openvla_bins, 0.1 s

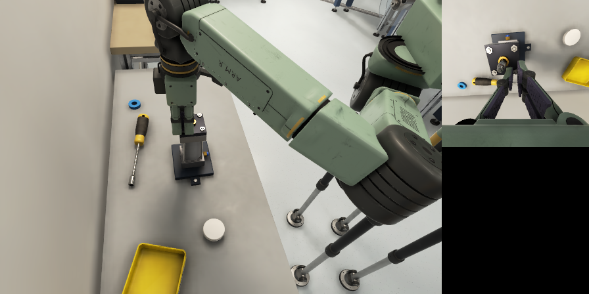R -82 -47 566, -8 62 78, 12 79 -61, 7. Base. Camera 584, 8 -62 -78

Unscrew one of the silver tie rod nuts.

128 128 128 131 106 100 14 128 128 128
